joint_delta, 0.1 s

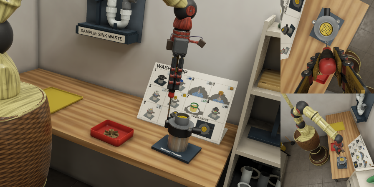R joints 47 20 29 77 0 54 -158, 465 -465 297, 0 1 -100, -93 -36 0, 31. Torso joints 309. Base. Camera -635 -738 666, 88 32 -36, 38 -92 11

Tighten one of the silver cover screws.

R499500502503501493677491
